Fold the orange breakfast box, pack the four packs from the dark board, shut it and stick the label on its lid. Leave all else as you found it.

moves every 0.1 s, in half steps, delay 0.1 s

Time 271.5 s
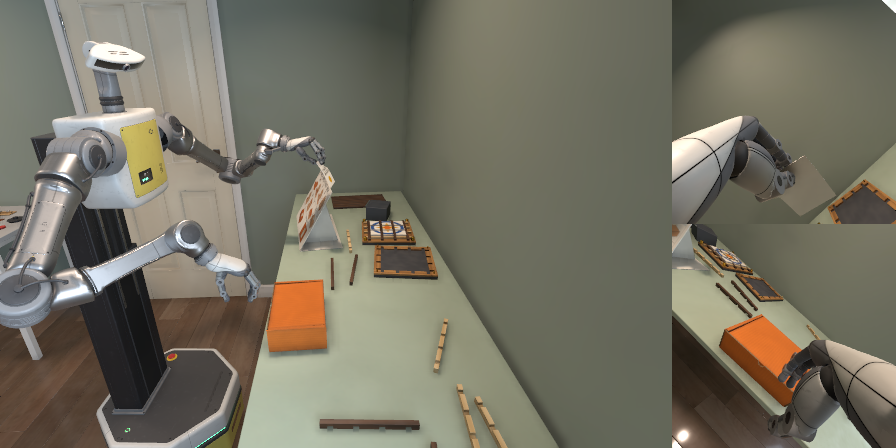C523 R428649471500600500598500521048t513519634i525583635m506583635r488584631e336607412 L484587608565574486427567516000t517457633i525446635m506445635r489451630e377610675

Lt493484494 B482435494
Lt493484494 B483438494
Lt493484494i498509496 B485443495
Lt493484494 B486449495
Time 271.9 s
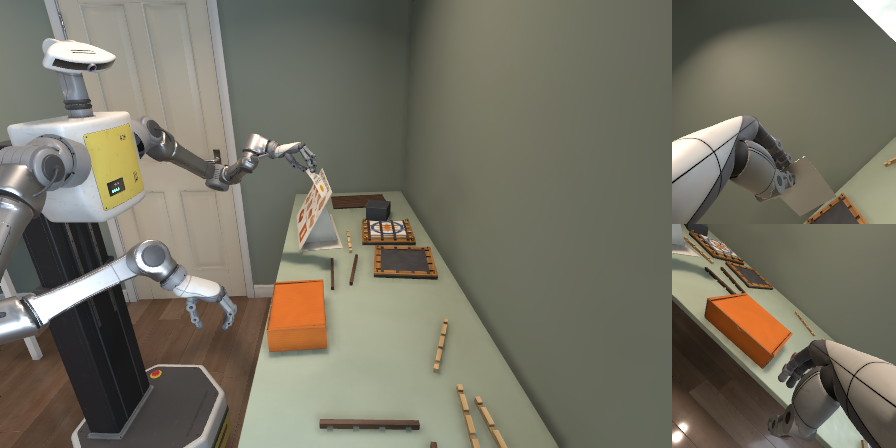C523 R418649443500600500598500519048t513519634i525583635m506583635r488584631e326607385 L476587578565574485428567517000t517457633i525446635m506445635r489451630e370610647

Lt493484493 B487454496
Lt493484494i497508497 B489460496
Lt493484494 B491466497
Lt493484494i497508496 B493473498
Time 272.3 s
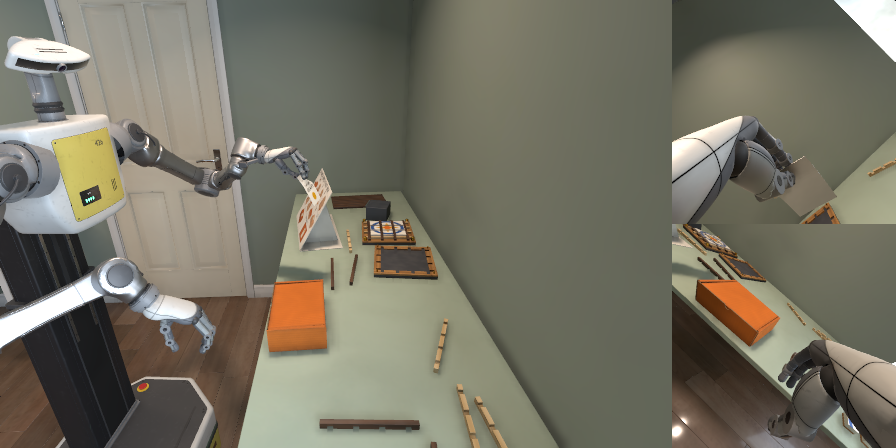C523 R410649422500600500598500518048t513519634i525583635m506583635r488584631e316607363 L471587557565574484428567518000t517457633i525446635m506445635r489451630e365610624

Lt493484494i497509496 B495479499
Lt493484494i498510496 B497487499
Lt493484494
Lt493484493
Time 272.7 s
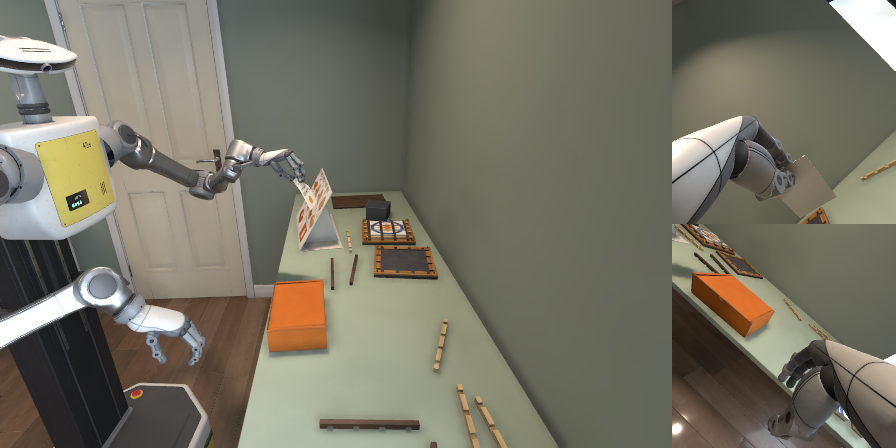C523 R408649415500600500598500518048t513519634i525583635m506583635r488584631e314607357 L469587550565574484428567518000t517457633i526446635m506445635r489451630e363610618

Lt493484493i497509496
Lt493484493i497508496
Lt493484494
Lt493484494i497509496
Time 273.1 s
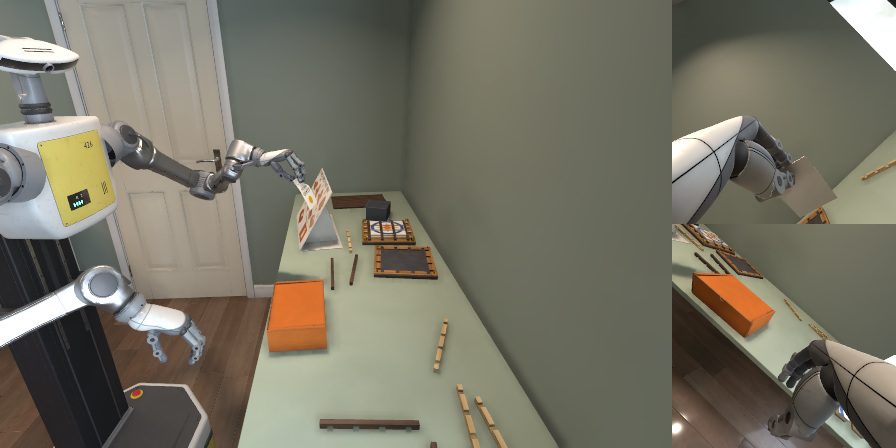C523 R409649416500600500598500518048t513519634i525583635m506583635r488584631e314607357 L469587551565574483428567518000t517457633i525446635m506445635r489451630e363610618

Lt493484494
Lt493484494i498510496
Lt493484494i498511495
Lt493484494
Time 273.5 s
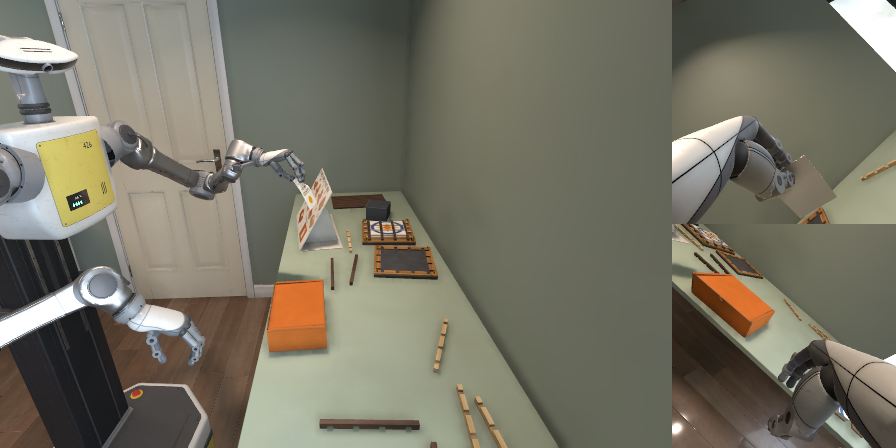C523 R408649416500600500598500518048t513519634i525583635m506583635r488584631e314607357 L469587551565574484428567518000t517457633i525446635m506445635r489451630e363610618

Lt493484494i497510496
R510500507500496500500 L498506489t493484494
R534500521500488500500 L496522468500496497500t493484494
R562502537500480500500 L497544439500492493500t493484494i498511495
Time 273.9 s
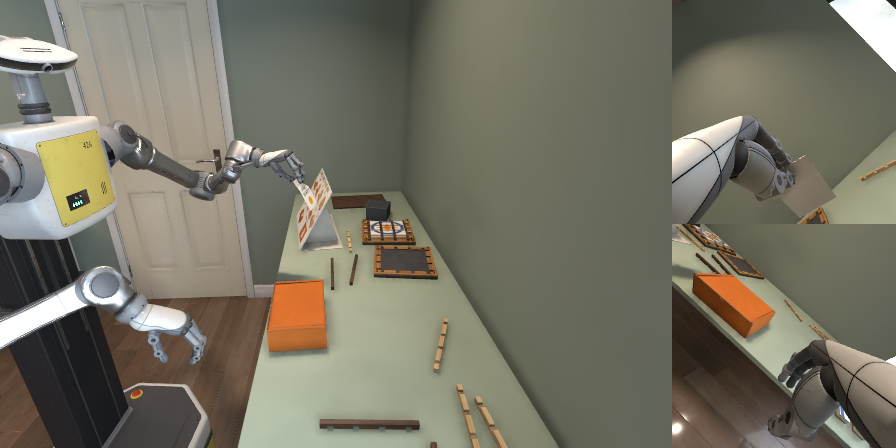C523 R410649417500600500598500519048t513519634i525583635m506583635r488584631e315607357 L469588549565574484428567518000t517457633i524446635m506445635r489451630e364611617

R587504550500472500500 L496564412500490490500t493484494
R600504559500466500500 L496576394498488489500t493484493
R604502564501464498500 L494578388498488489500t493484494i498509496e477586363
R604502564501466498500 L491580388498488489500t493484494e468574365
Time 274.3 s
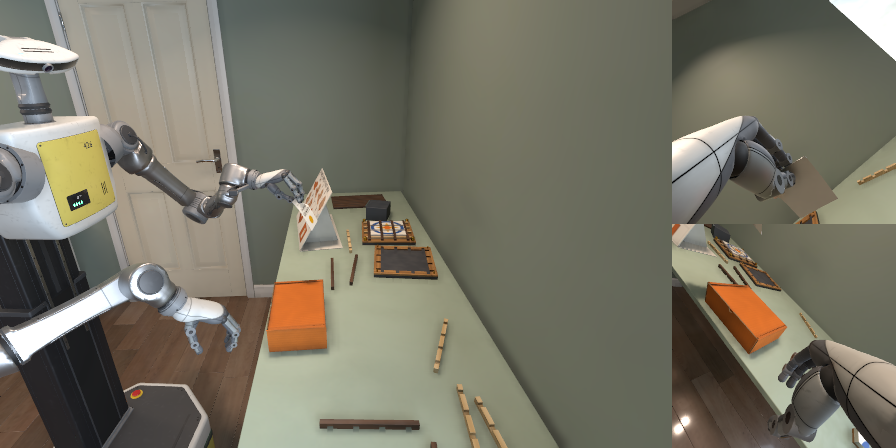C523 R428651427499600499592501539048t513519634i525583635m506583635r488584631e334608361 L469601531571570488431572512000t517457633i525446635m506445635r489451630e363627597

R604502564501466498500 L490578390499486487500t493484494e463562366
R604502564501466498500 L491580391499486487500t493484493e464546374
R606502565501464498500 L494580388499488487500t493484493e491520413
R606502565501464498500 L494582391498490489500t493484493e527494458
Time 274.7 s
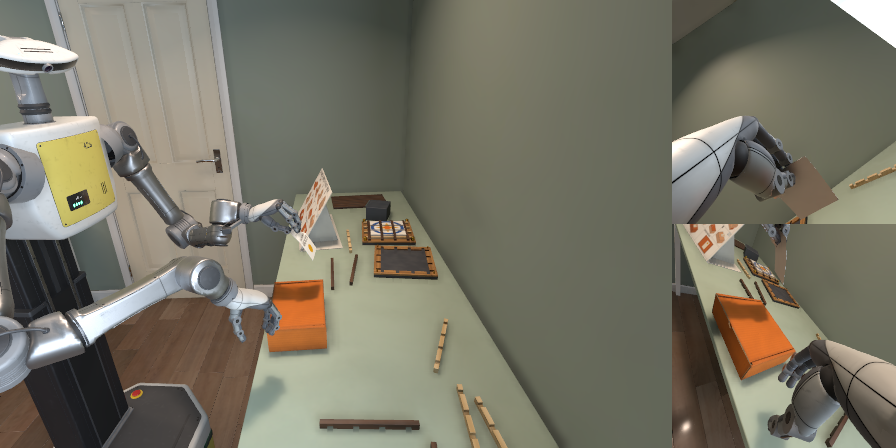C523 R453652441499600499578501563048t513519634i525583635m506583635r488584631e364604373 L468620505578563496437578504000t517457633i526446635m506445635r489451630e355641566

R606502565501466498500 L496582402498490489500t493484494e559478483
R595502560501470498500 L500578424499492492500t493484494e552480478
R576502549501476498500 L502576452499494494500t493484494e527490475
R547498534502484497500 L502570477t493484494
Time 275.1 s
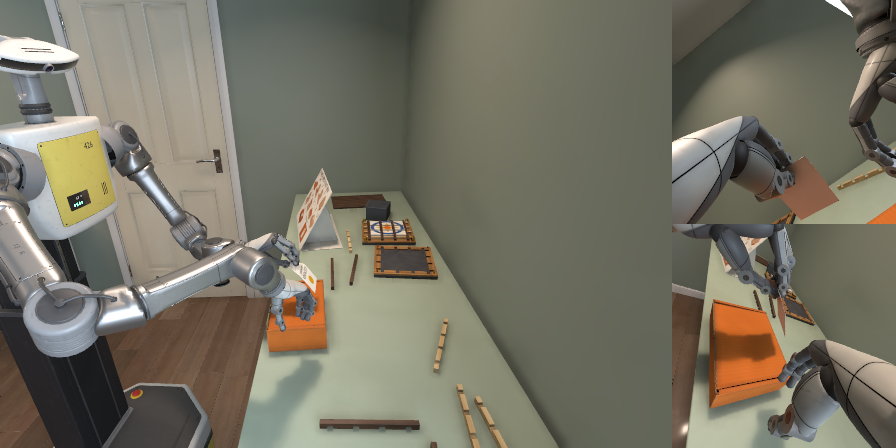C523 R471653452499600500564501577048t513519634i525583635m506583635r488584631e380599384 L468634489582558501442582500000t517457633i526446635m506445635r489451630e362638562

R520496517501492496500 L500564493t493484494
L497554500t493484494
L489542502500500503500t493484494
R499500502500500500500 L484532501499500504500t493484494
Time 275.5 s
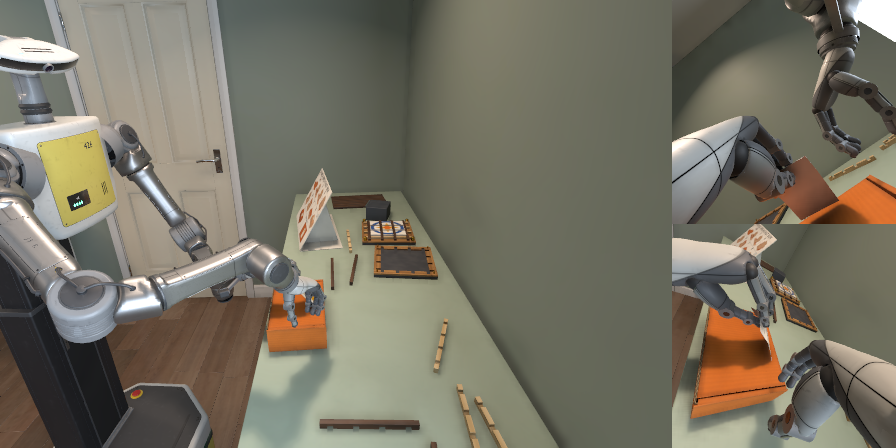C523 R475653455500600500560500580048t513519634i525583635m506583635r488584631e386597390 L467648487582557501443582499000t517457633i526446635m506445635r489451630e362639559

L480528501500500507500t493484494
R498500516499496502500 L477528501499502509500t493484494
R496502541497492500500 L476526500499502512500t493484494
R496506571496484502500 L477528501500500514500t493484494
